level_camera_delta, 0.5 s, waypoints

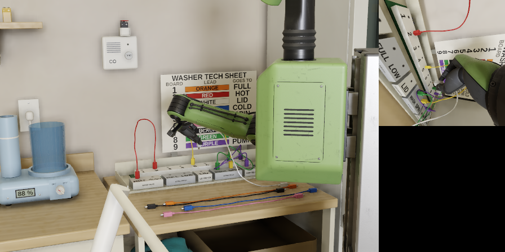R 23 392 1776, 61 70 37, -49 -3 87, 1, tips 16 35 125, 16 58 126, 7 45 63, -10 43 56. Base. Camera 542, 0 19 98, 100 1 0

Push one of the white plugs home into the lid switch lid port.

R506565505498489497499t500507498i501493498m500500500r500500500 B500500500
